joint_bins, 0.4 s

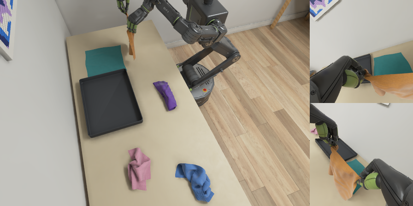R joints 116 38 -89 79 102 -63 26, 583 -112 1075, 5 28 -96, 91 39 16, 0, tips 13 41 125, 18 51 126, 5 50 125, -12 47 122, -28 49 109. L joints 117 23 -85 83 68 -90 80, 591 85 1083, 23 -11 -97, -92 -34 -18, 0, tips 14 -47 121, 22 -57 126, 4 -54 123, -12 -52 122, -28 -54 109. Torso joints 259. Base. Camera 789 1081 1835, -17 -49 -85, -94 33 0

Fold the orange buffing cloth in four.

126 125 131 119 131 127 117 1 128 128 128 128 128 128 128 128 128 128 128 128 128 128 128 128 129 128 129 129 127 128 0 128 128 128 128 128 128 128 128 128 128 128 128 128 128 128 128 128 128 128
